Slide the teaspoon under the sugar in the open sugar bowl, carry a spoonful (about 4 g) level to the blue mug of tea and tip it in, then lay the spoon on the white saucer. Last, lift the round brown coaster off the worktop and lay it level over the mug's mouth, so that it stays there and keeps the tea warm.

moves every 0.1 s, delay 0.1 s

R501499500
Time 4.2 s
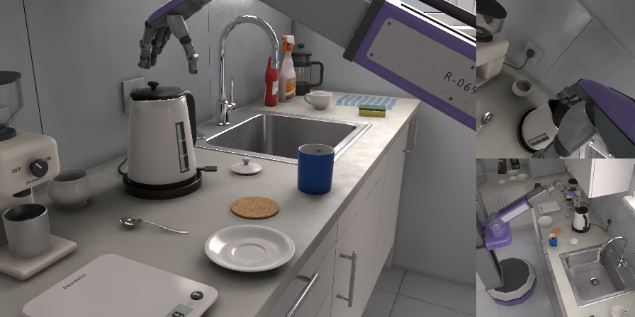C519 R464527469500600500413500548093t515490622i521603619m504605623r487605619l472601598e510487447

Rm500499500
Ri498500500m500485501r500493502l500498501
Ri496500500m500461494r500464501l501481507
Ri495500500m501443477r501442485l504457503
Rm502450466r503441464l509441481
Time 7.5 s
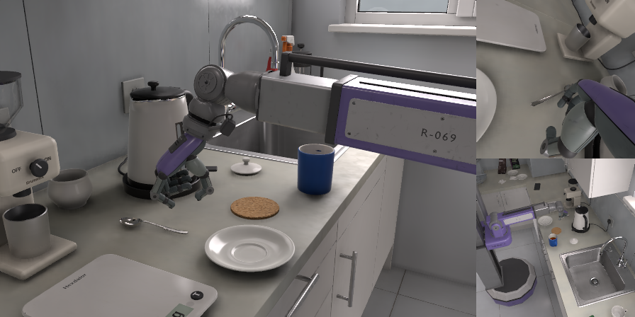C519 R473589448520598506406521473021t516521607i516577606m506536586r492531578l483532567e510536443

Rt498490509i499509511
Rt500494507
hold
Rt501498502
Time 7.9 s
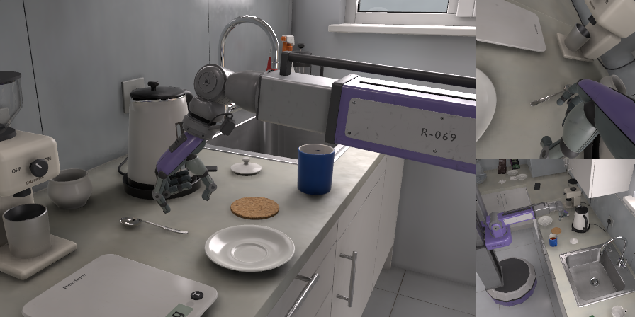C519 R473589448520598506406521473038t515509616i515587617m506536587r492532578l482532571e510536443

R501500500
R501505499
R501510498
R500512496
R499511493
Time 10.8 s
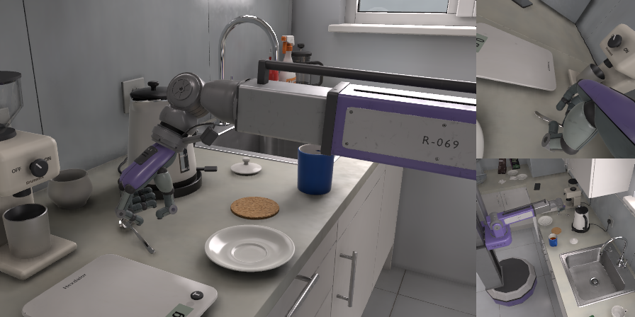C519 R459589426508600497415505448006t517531604i518567605m506536587r492532578l482532571e500538435

R499506499t501504496i502488494m500499497r500499496l501500497
Rt500498500i500499500m500500501r500500499l500501500
Rt500502501m500500501
Rt500500501r500500501
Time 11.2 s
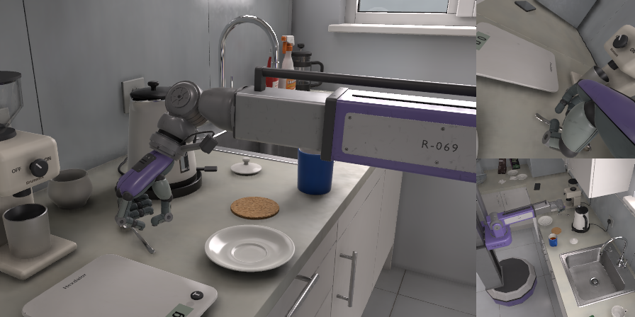C519 R458591425506600496416503445002t518531603i519560603m506536586r492531577l482532569e499541435

R501501500t500501501
R501510500
R501518500500499500500l501500501
R501518500
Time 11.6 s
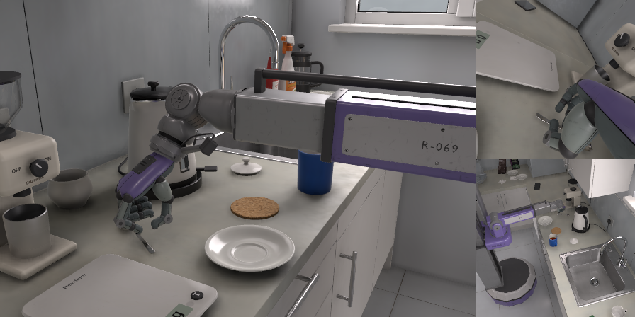C519 R458594425506600496416503445002t518532604i518563605m506536587r492531578l482533570e499545435

R501513500
R501507500
R501504501
hold
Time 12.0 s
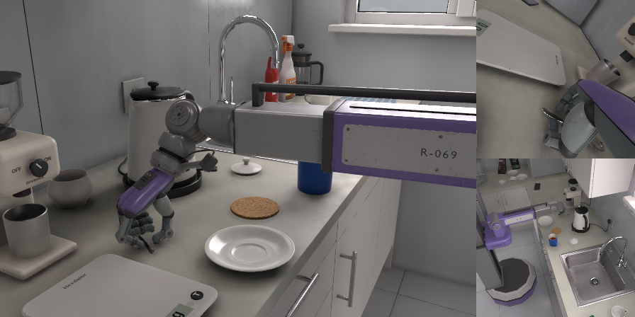C519 R458600425507600496417503445002t518532604i518563605m506536587r492531578l482533571e499548435

hold
hold
R501500500
R501501500
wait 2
Rt500502500i500499500
Rt499505500i500496500
Rt500505500
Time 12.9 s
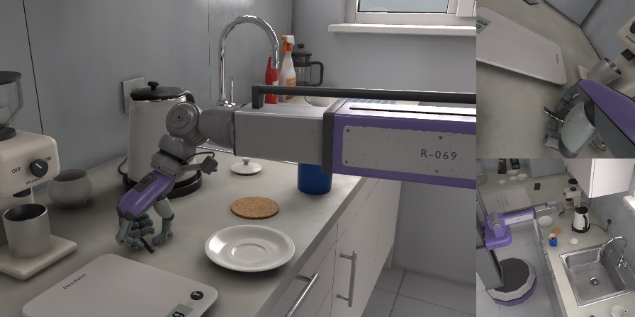C519 R458600425506600496417503445001t518533604i519562604m506536587r492531578l482533571e499549435

Ri500496499
Ri501496499
R501500500t500502500i501496499
R501500500t500502500i501496499
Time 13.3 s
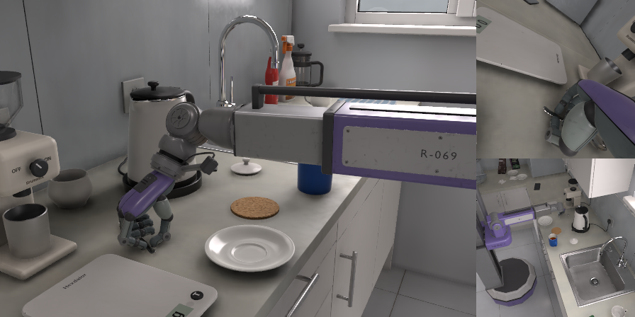C519 R458600425507600496417503445000t518538604i519557603m506536587r492531578l482533571e499549435

Rt500503500i499500500
Rt500500499i500499499m500500499l500500499
Rt501502498i501496498m500498496r500499496l501499497
Rl501499496
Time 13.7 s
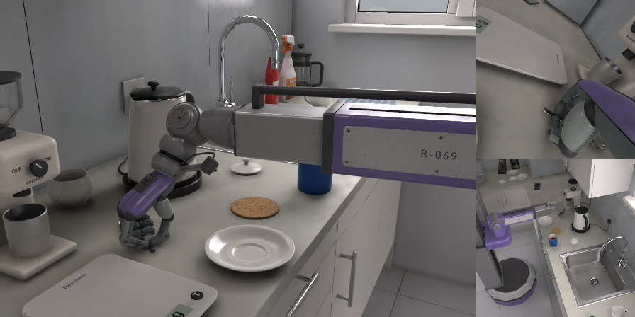C519 R458600425507600496417503445000t517539604i519556603m507536586r492531578l482532570e499549435

Rt500503498m500498496r500499496l502499496
Rm500498496r500499496l501499496
Rm500498496r500499496l501499496
Rt500503499i500496498m500499496r500499496l501500497
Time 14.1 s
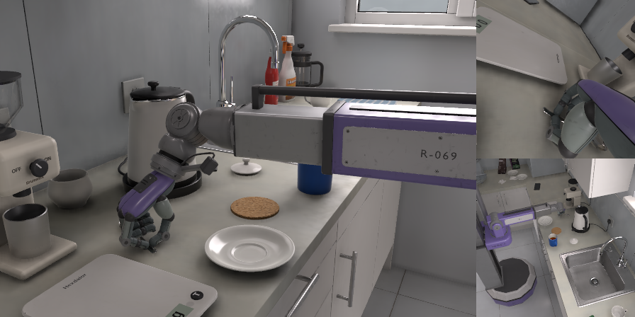C519 R458600425507600496417503445000t518539603i520555603m507533581r492530573l483531564e499549435

Rm500499496r500499496l501500497
R501498500
R501495500m500500497r500500496
R501494500
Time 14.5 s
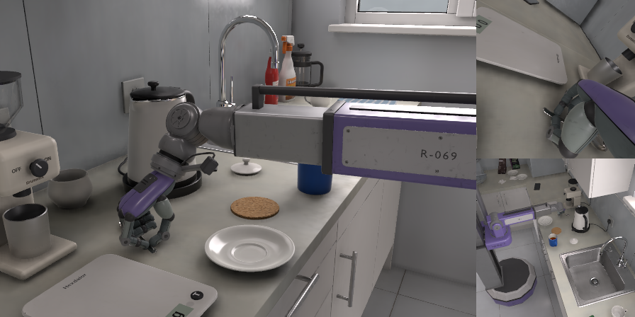C519 R458600425507600496417503445000t517539603i519555603m507532576r492529569l483531561e499548435

R501493501
R501492501
R500490501500501500500
R498485502500503500500
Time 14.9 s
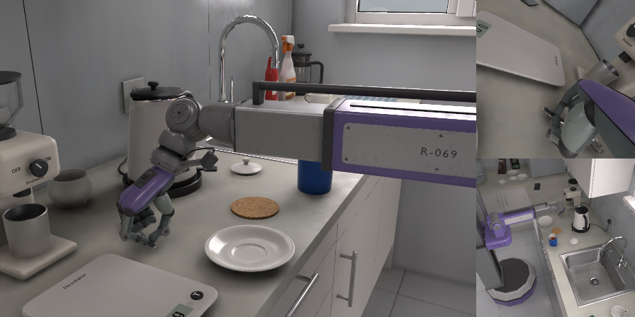C519 R458597425507600496417503445000t517539604i519555603m507533575r492529568l483531560e499546435

R495480503499506500500
R490480506497511500500
R486481508496515500500
R483483510496517500500
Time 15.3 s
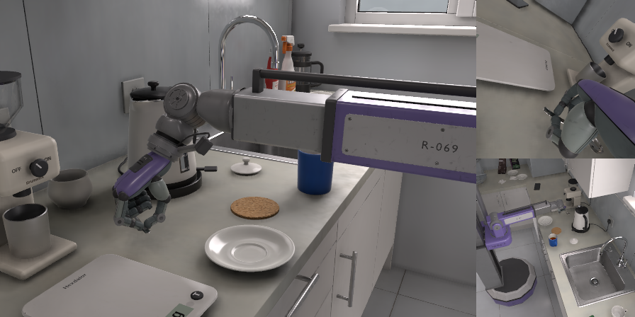C519 R455590427506599492411502455000t517539604i519555603m507533575r492529568l483531560e497540436

R483484510495518501500
R483485510495518502500
R483486510494518502500
R483487510494518502500
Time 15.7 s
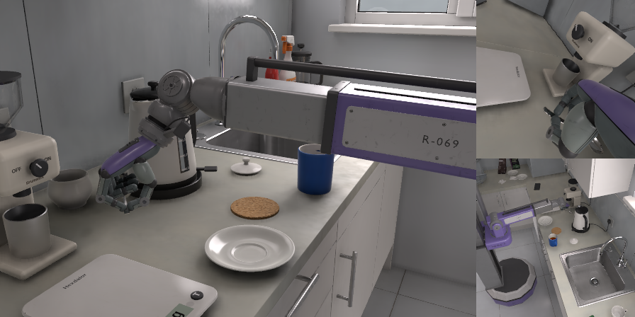C519 R447584430502599484402499480000t517539604i519555603m507533575r492529568l483531560e495536438

R483488511494518502500
R482487511493517502500
R481486511493517503500
R482485512493517504500
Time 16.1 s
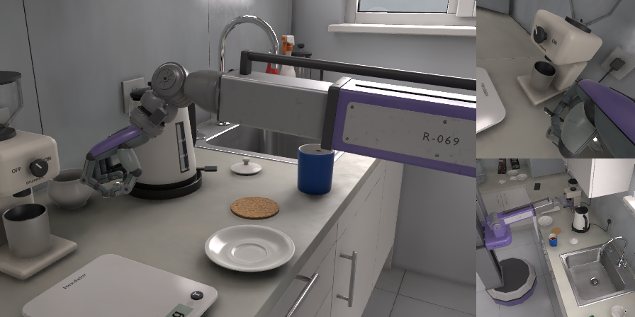C519 R440579434496597475400496503000t517539604i519555603m507533575r492529568l483531560e493534439

R482485512493517504500
R481485513492517504500
R480484514491517505500
R480483515491516505500
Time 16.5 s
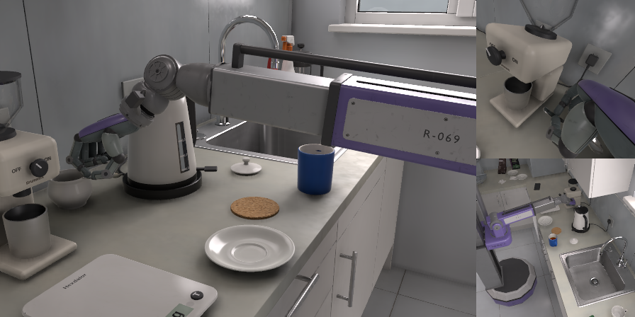C519 R431573439484593467404493528000t517539604i519555603m507533575r492529568l483531560e489532441

R478482515492516505500
R475481517492516505500
R472480519491516506500
R472481520491516506500
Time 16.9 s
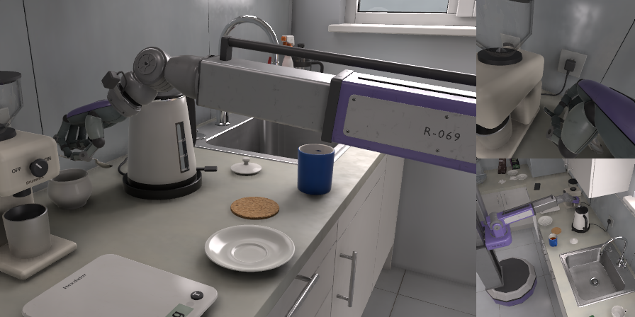C519 R420566445469587461414492551000t517539604i519555603m507533575r492529568l483531560e484529443

R474482519491516506500
R477483517491516506500
R480484516491516506500
R482485515491516506500
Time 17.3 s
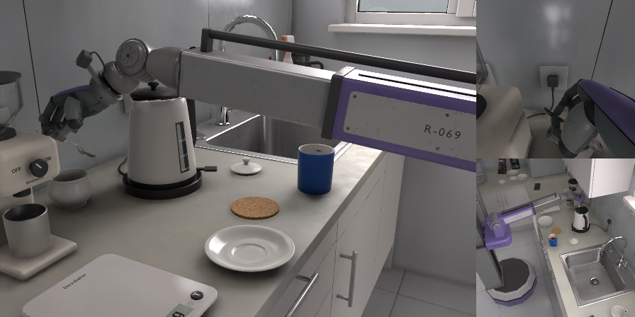C519 R408558454453578458429494570000t517539604i519555603m507533575r492529568l483531560e476526447

R483485515491515507500
R484487514491514508500
R486490512492514508500
R488497510493512507500
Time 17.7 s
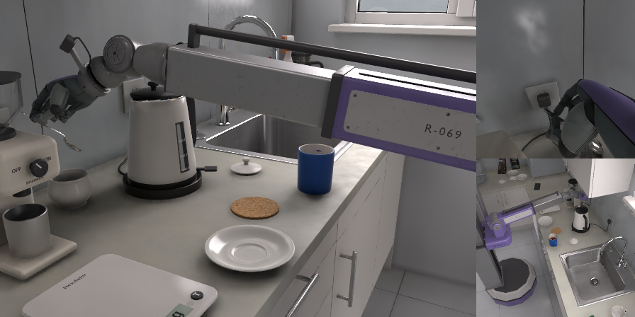C519 R398552461435565461448500586000t517539604i519555603m507533575r492529568l483531560e470525447

R491504508494509506500
R494510506496505504500
R498511503498503502500
R501507501
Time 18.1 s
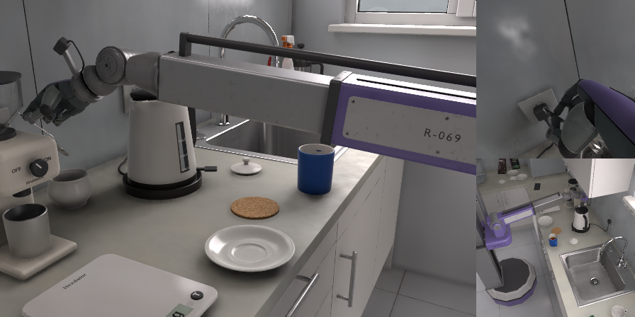C519 R394554464426558464458503591000t517539604i519555603m507533575r492529568l483531560e468530447

hold
hold
hold
R503505498499498504500
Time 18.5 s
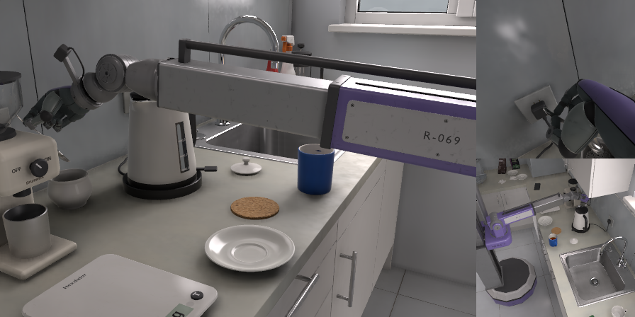C519 R394555464426557465459503591000t517539604i519555603m507533575r492529568l483531560e468531447

R504512495499496508500
R505517492499495510500
R505520491499494511500
R505521492499493509500
